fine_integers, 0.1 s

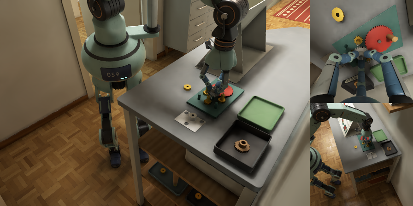R 411 326 64, -1 0 -100, 43 90 0, 15, tips 0 -15 146, 13 8 146, -13 8 146. Base. Camera 958 10 510, -74 14 -65, 20 98 -1
41124,32555,6431,-6877,-30558,45,1455,0,-1545,14582,1299,755,14580,-1327,771,14597,0,0,0

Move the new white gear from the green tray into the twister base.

41152,32496,5953,-6876,-30561,43,7,0,-347,13985,-96,-42,13781,157,-111,13717,0,-25,1
